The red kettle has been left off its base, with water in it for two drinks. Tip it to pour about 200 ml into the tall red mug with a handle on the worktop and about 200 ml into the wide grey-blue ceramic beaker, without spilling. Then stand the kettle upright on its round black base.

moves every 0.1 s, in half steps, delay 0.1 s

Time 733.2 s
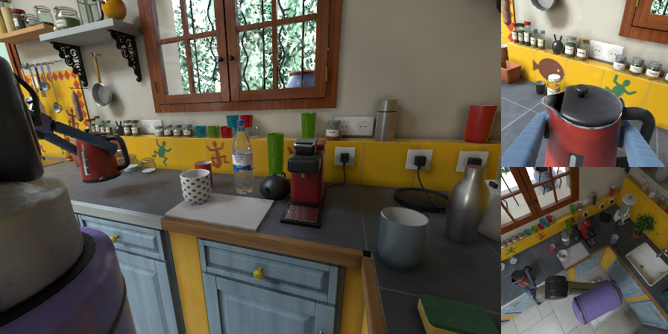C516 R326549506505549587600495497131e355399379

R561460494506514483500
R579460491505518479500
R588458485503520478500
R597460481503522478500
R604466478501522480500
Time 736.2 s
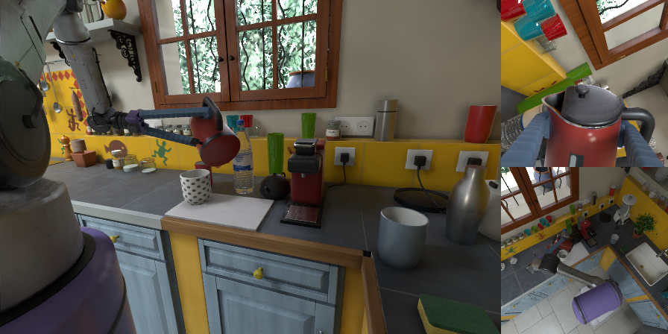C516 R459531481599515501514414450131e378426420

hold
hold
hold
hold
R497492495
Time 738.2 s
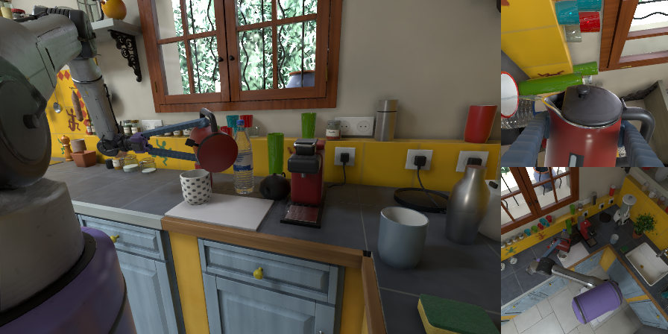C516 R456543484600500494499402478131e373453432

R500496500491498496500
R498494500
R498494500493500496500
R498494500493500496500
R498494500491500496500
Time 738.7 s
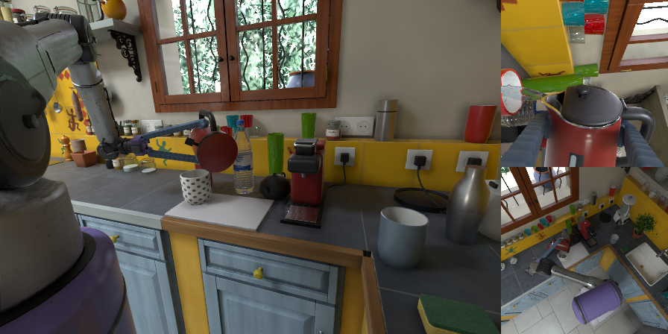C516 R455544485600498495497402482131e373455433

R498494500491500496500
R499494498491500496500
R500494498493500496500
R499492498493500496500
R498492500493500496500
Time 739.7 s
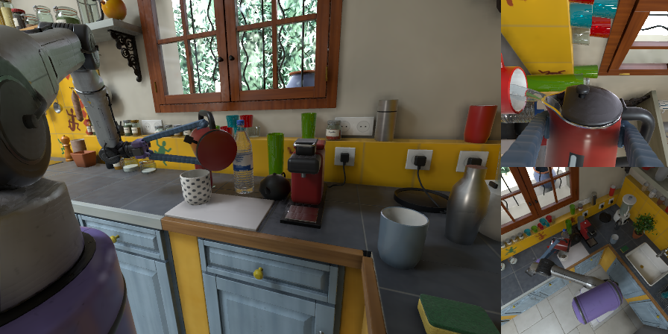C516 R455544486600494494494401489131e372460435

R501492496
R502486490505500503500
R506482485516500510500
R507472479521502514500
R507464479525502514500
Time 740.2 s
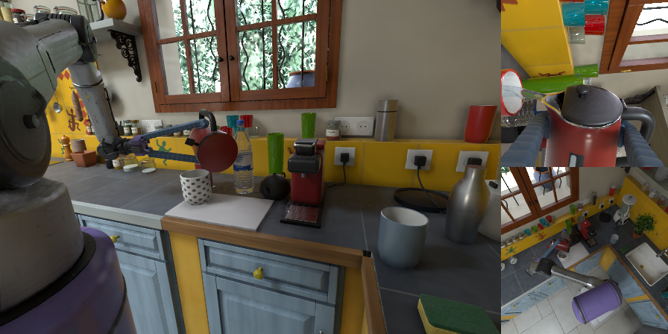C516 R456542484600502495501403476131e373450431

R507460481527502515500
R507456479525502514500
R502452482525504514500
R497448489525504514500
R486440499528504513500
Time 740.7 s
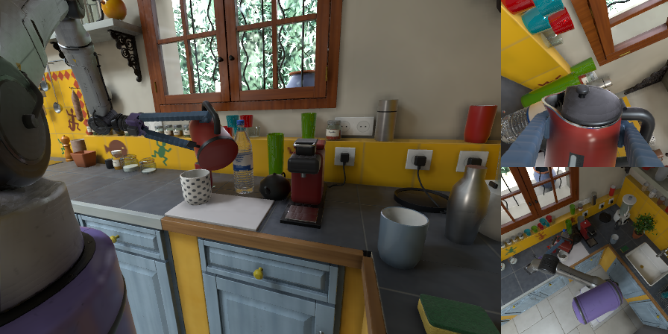C516 R457532480598521498516417447131e378425419

R475432508528502513500
R465428516526500513500
R462426521526500513500
R464432522526500513500
R469440519522500510500
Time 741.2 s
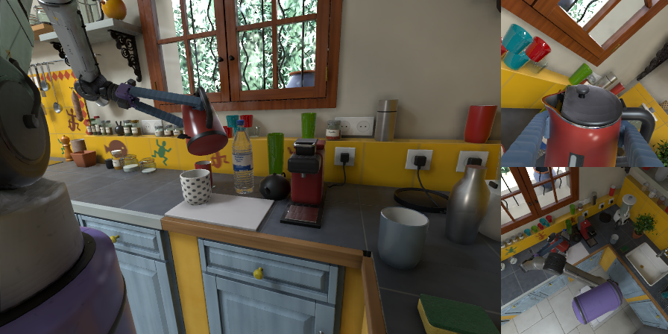C516 R449516485593535505527440425131e382406404

R476452515515500506500
R481464510508500502500
R490478506
R498488500500498498500
hold
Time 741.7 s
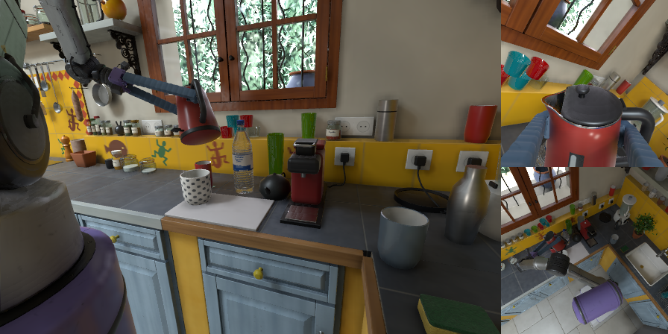C516 R445510489592538510530449419131e382401399

R497492495496500499500
R497492497
hold
hold
hold
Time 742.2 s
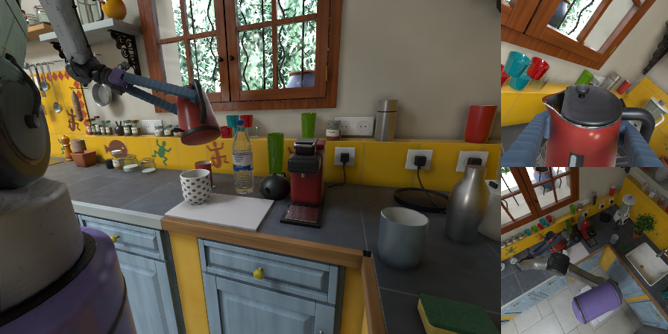C516 R445510489592538510530449419131e382401399

hold
hold
hold
hold
hold
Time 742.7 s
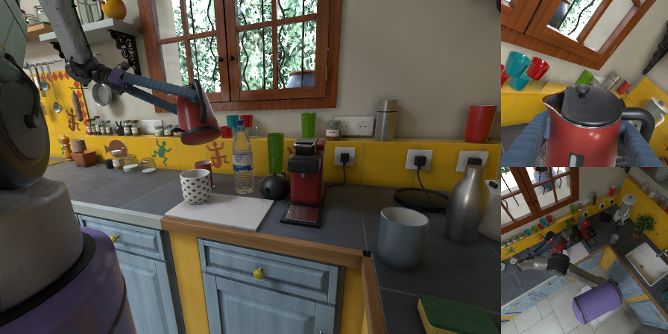C516 R445510488592539510530449420131e382401399

hold
hold
hold
hold
hold
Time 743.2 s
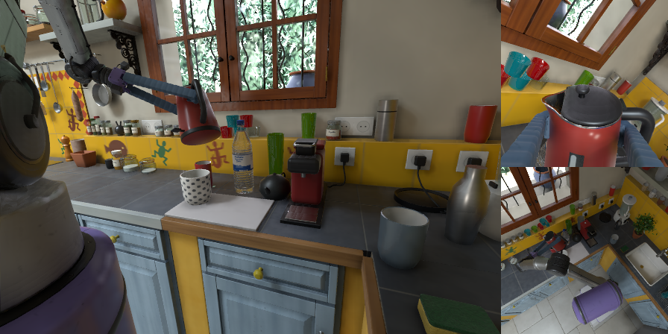C516 R445510488592539509530449420131e382401399

hold
hold
hold
hold
hold
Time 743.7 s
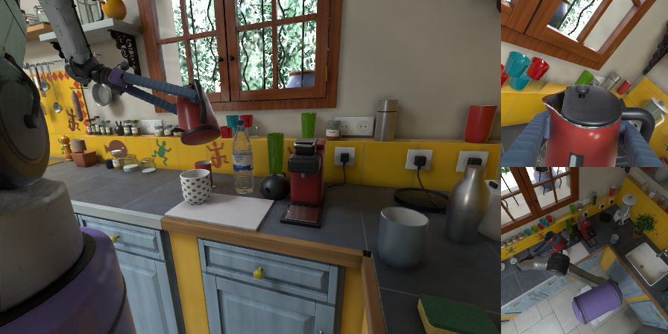C516 R445510488592539509530449420131e382401399

hold
hold
hold
hold
hold
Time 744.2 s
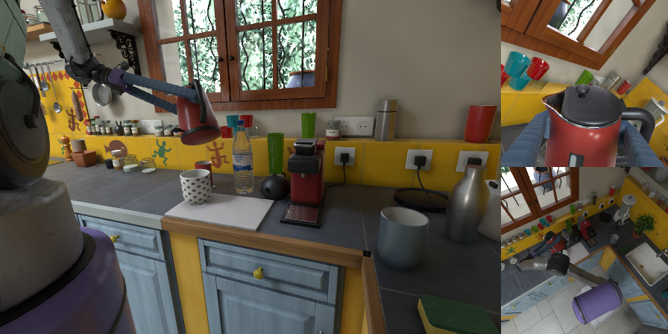C516 R445510488592539509530449420131e382401399

hold
hold
hold
R504490484
R513490472497502497500
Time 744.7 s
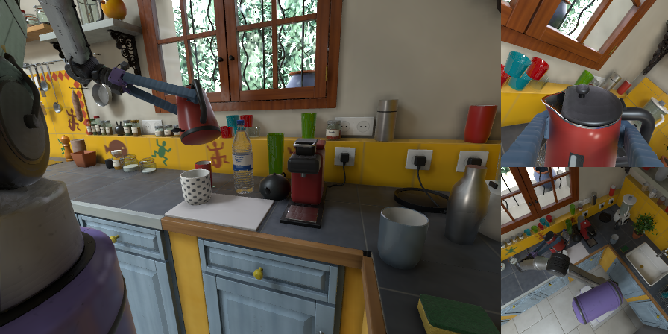C516 R446510488592539509530449420131e382400399

R525490459496504499500
R531494448496508499500
R544494437494512499500
R553494427493512496500
R559494420493512496500
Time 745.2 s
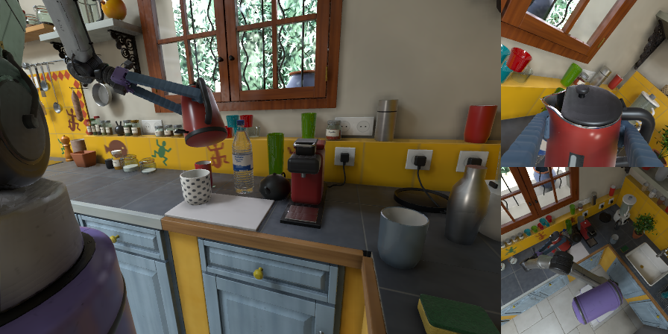C516 R456510473593537503524447418131e388395395

R563494412494514499500
R565494413492516498500
R567496413492516498500
R567496413492514498500
R565496411492514498500
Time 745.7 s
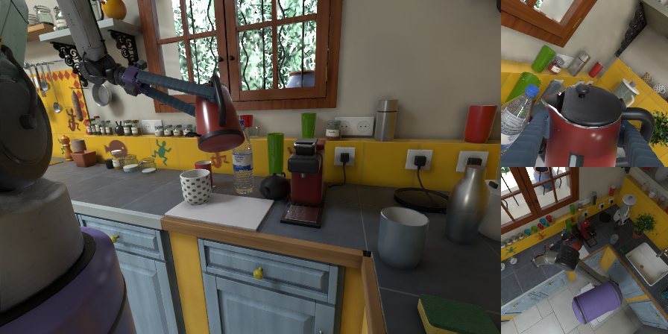C516 R474510451593536492514445418131e397389390

R566496409490514498500
R567500413490514498500
R566500415492512498500
R567500413492512500500
R567502412492512500500
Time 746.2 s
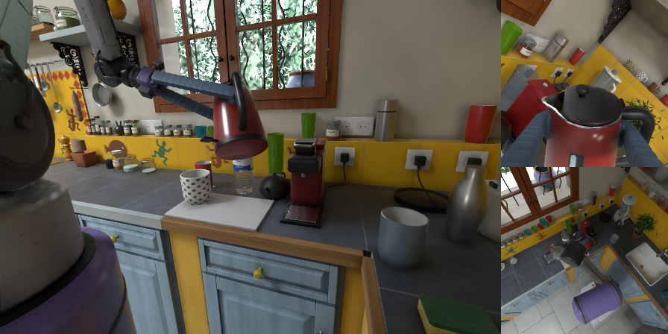C516 R493512427592534481505442419131e407385386

R568504416492512500500
R570506418492512498500
R568508418492512498500
R569510420494512501500
R571512421496512501500
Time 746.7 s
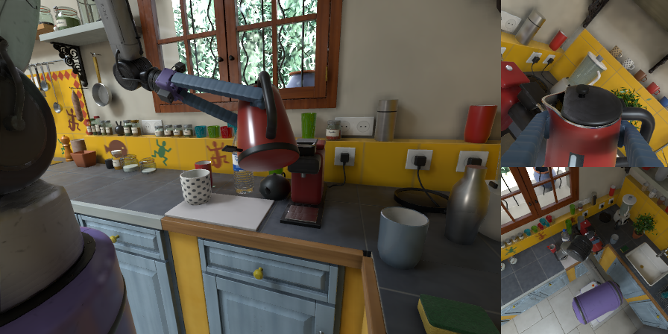C516 R513516405590533472497440420131e419383385

R573514419496512501500
R571516421494512499500
R570518425494512501500
R572522427494510501500
R573522423494510501500
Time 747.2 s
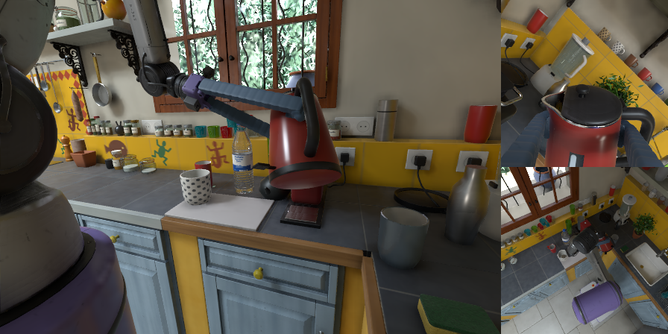C516 R533522385587533463490439421131e435385385

R572524425494510501500
R570524425494510501500
R572526427494510501500
R570528427492508500500
R570530427489508501500
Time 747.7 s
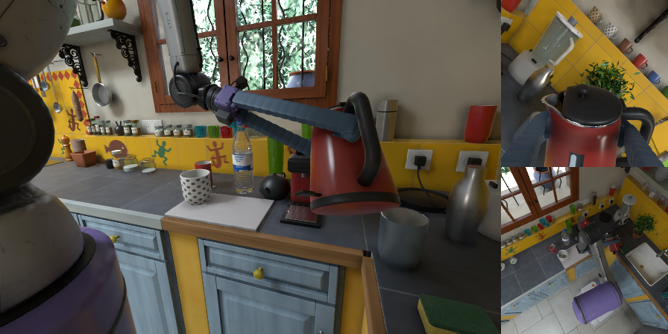C516 R553531365584532456484438423131e455390388

R572530427487508501500
R572528427487508501500
R573532429485506502500
R571534431481504503500
R567534436479504503500
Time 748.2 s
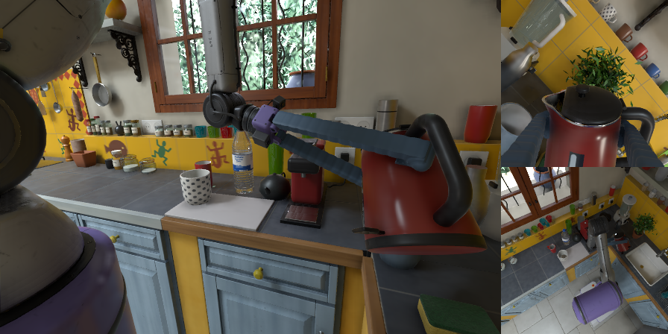C516 R573541346581528449481430431131e481403390

R561534445477502502500
R545528462475502502500
R530522479477502502500
R514512493481502503500
R504502499485500502500
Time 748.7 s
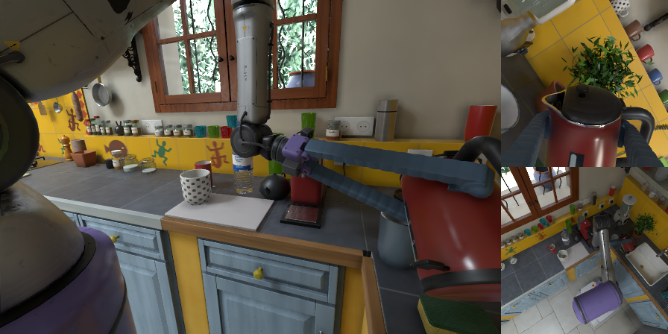C516 R585550337580519443480419445131e498420394

R500496500
hold
hold
hold
R499496506483498502500
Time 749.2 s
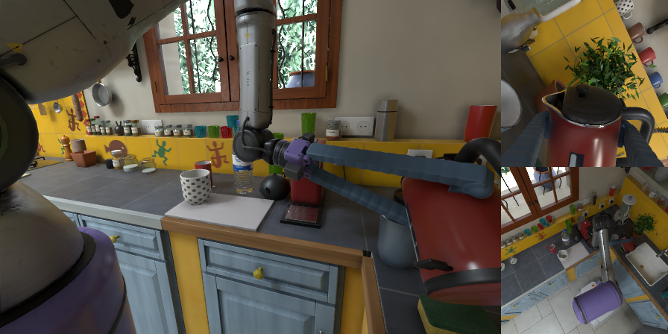C516 R585550338580519443481418447131e499421395

R500498510472498503500
R502496517470498503500
R502490515472498503500
R500484508474496506500
R502480509472494505500
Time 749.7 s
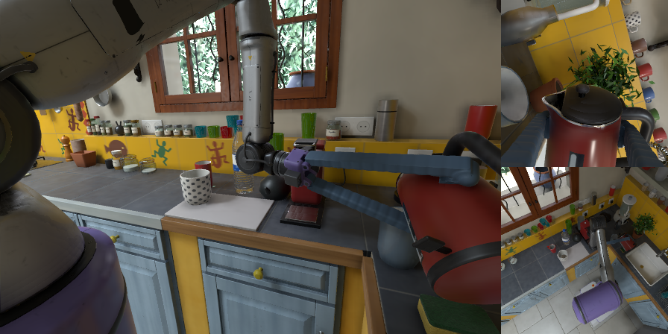C516 R586550341580507441485407467131e501433403

R500478510470498503500
R499482512472500503500
R501484513477500502500
R500482508479498503500
R499486506481498503500
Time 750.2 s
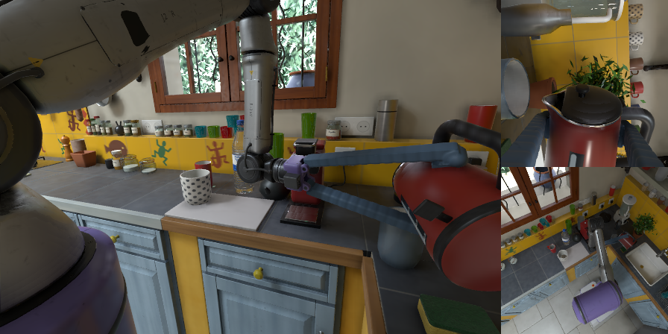C516 R586546345581497441488401488131e502440408

R499488506483498502500
R500490502487500501500
R500490502489500501500
R500490500491500502500
R500492500492500500500
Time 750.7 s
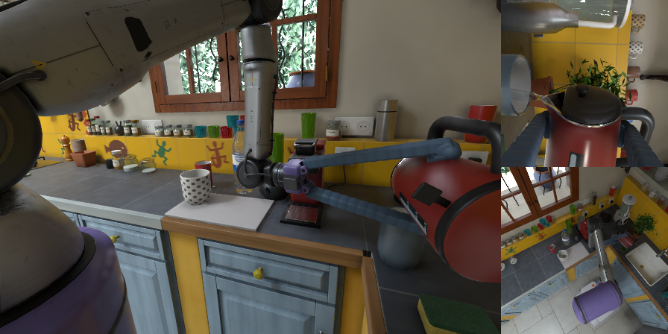C516 R586545347581493442489401497131e502444409

R500492500492500500500
R498492501492500500500
R498490500491500502500
R498492500
R500492500494500501500
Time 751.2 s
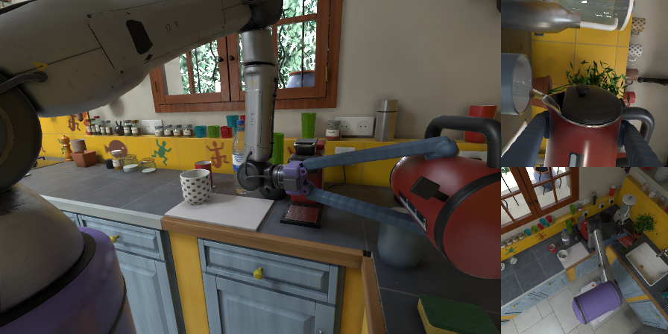C516 R586545347581491442489401501131e503445410

R498490500492500500500
R500492500491500502500
R500492500
R498490500494500501500
R498492500492500500500
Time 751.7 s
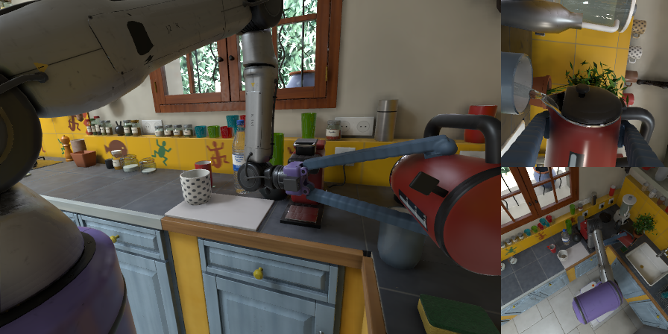C516 R586544348581489442489401504131e503446410

R500492500492500500500
R500492502491500502500
R498490500
R498490500494498501500
R498492500492500500500
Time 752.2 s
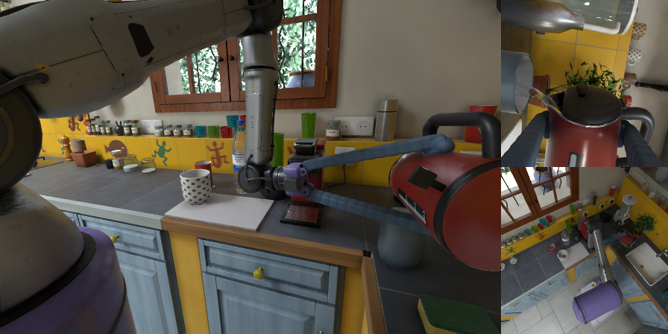C516 R586544349581487443490401508131e503448411

R500492500
R500492502494500501500
R498490500493498502500
hold
R499494498
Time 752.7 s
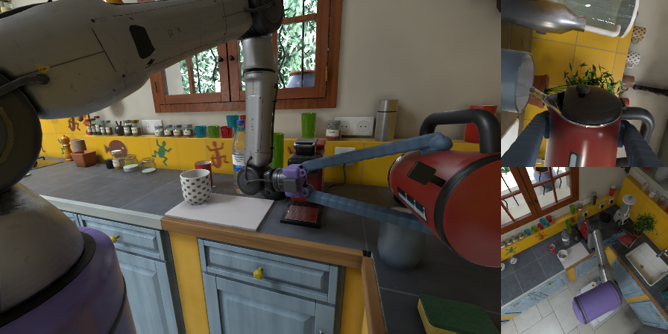C516 R586543349582486444491401511131e503449411

R498500491507502498500
R498504485517502498500
R497506479523500498500
R496506474527500498500
R496508476530500497500
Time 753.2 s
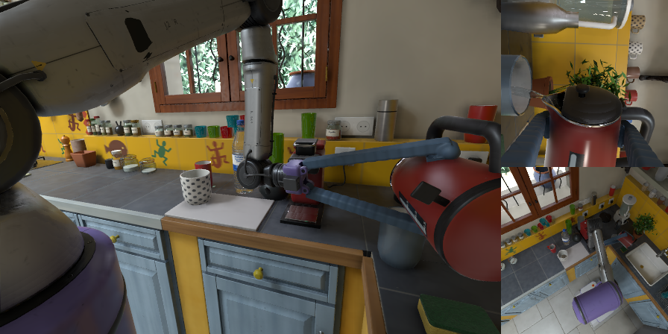C516 R586546345581496442488401490131e502441408

R495508478530502497500
R495510480528502497500
R498508485527502498500
R496484493527500498500
R493454504525496498500
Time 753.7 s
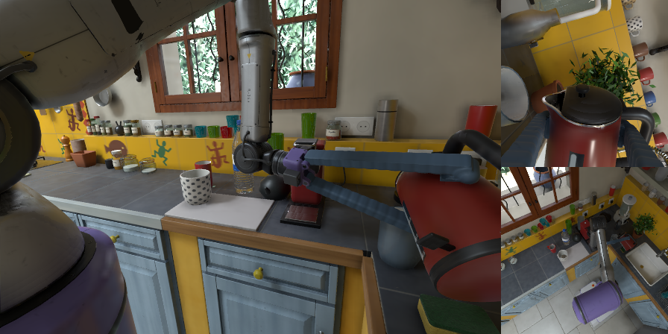C516 R586549341582513443485410458131e498426399

R488432524521490499500
R487424544516488500500
R487422563516486500500
R490426574517480498500
R497434578517476498500
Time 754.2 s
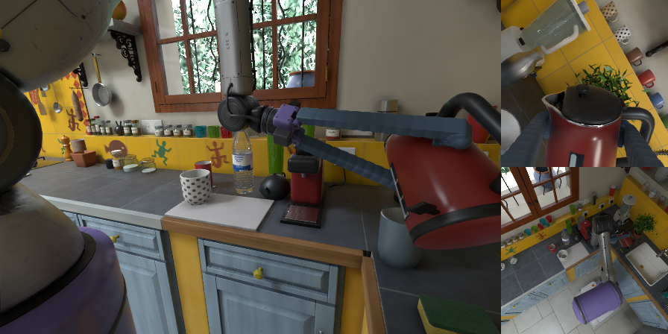C516 R583531355588525460493423436131e479397383

R503442579516476500500
R510454583517476504500
R516466584519476505500
R524476580519476505500
R530484579517478504500
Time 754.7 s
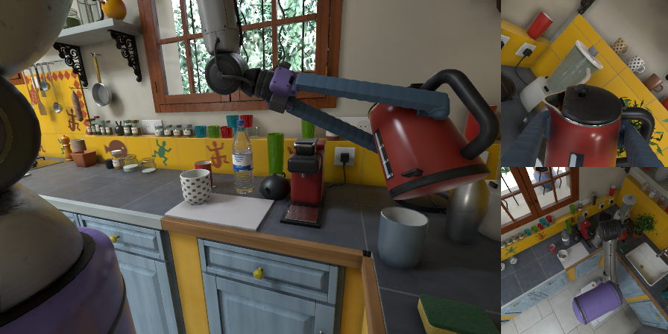C516 R587522378593534489513440421131e468381364

R528488571516480504500
R526492562513482505500
R521494548509486504500
R517494533505492503500
R507496520500496500500
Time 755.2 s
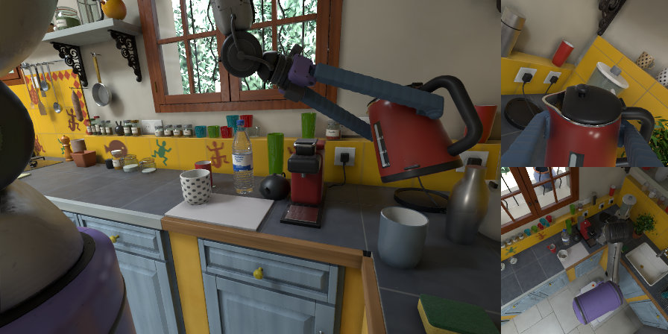C516 R594521393591540508528454416131e469378355

hold
hold
R499494498498498500500
hold
hold
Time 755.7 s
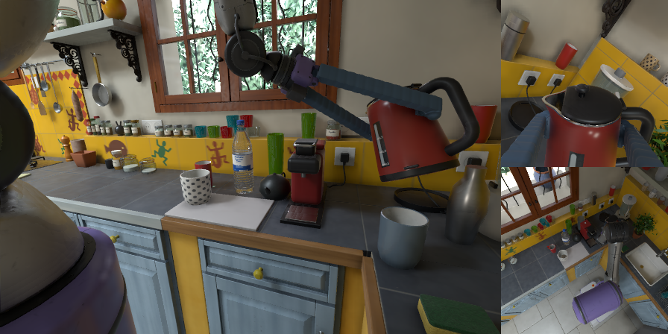C516 R594521394591540509529454416131e469378355

hold
hold
R499494498
R498494500
hold
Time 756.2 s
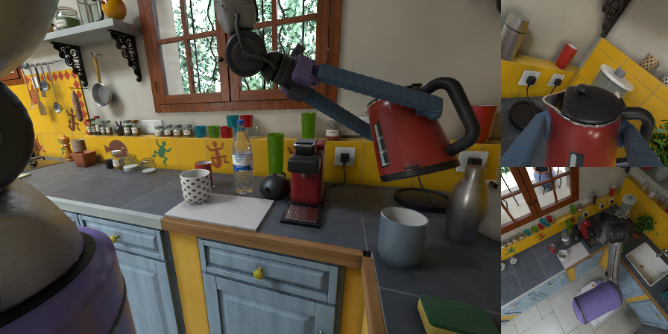C516 R594522395591540509529454416131e469378356

hold
R499494498
hold
hold
hold
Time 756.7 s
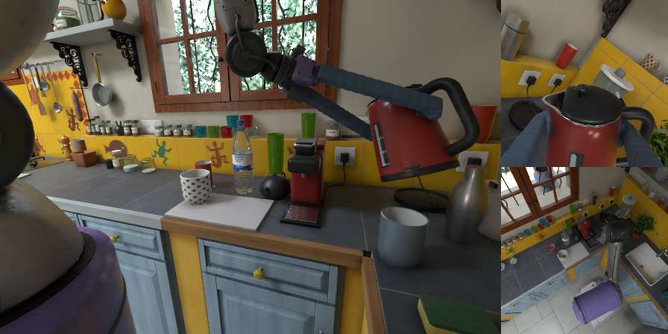C516 R594522395591540509529454416131e469378356

hold
hold
hold
hold
hold
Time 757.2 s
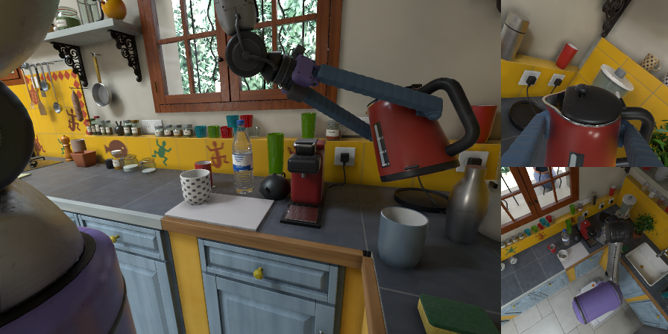C516 R594522395591540509529454416131e469378356

hold
hold
hold
hold
hold
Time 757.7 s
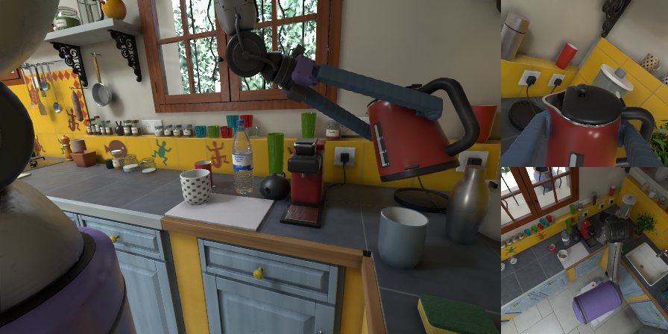C516 R594522395591540509529454416131e469378356

hold
hold
hold
hold
hold
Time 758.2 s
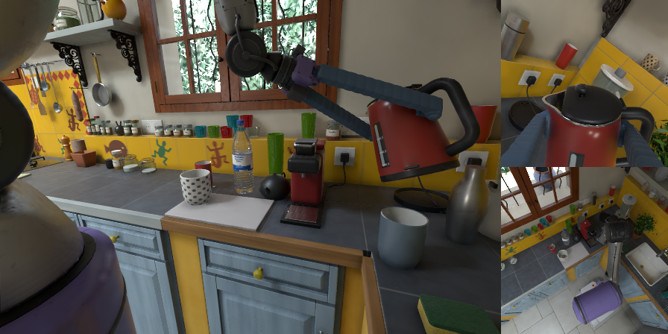C516 R594522395591540509529454416131e469378356

hold
hold
hold
hold
hold
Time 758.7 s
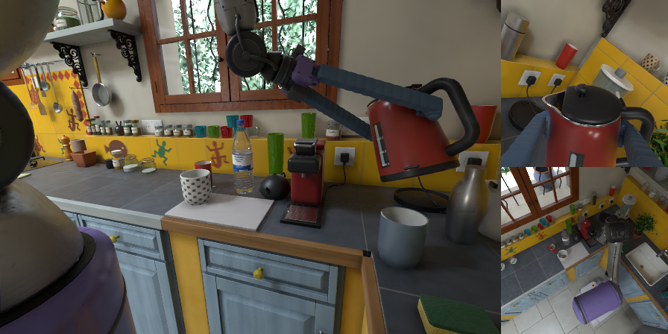C516 R594522395591540509529454416131e469378356

hold
hold
hold
hold
hold
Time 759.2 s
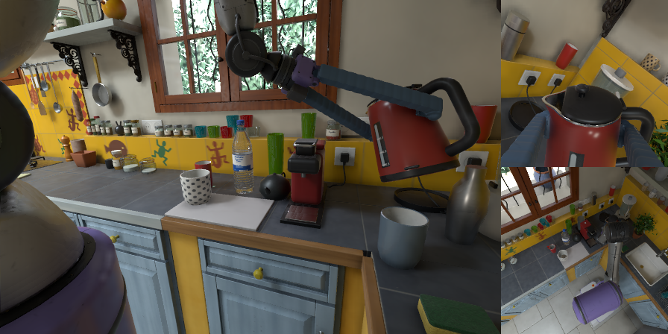C516 R594522395591540509529454416131e469378356

hold
hold
hold
hold
hold
